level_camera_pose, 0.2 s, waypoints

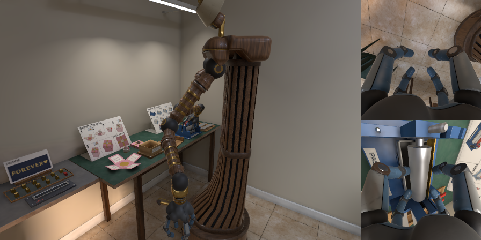R 91 750 2129, -40 86 32, -7 -38 92, 80, tips 0 -50 178, 52 0 178, 1 50 178, -52 -1 178. L -1 830 813, 0 100 0, -44 0 90, 59, tips 0 40 179, 39 0 179, 0 -39 179, -39 0 179. Base. Camera 826, 0 30 95, 100 0 0
R523687782460586532493462592080t500500500i500500500m500500500r500500500 L500707453500600500456500590059t500500500i500500500m500500500r500500500 B500500500

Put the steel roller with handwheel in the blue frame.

R522688782460586532493462592092t500491502i502500500m499504500r493504501 Li501500500 B500501500
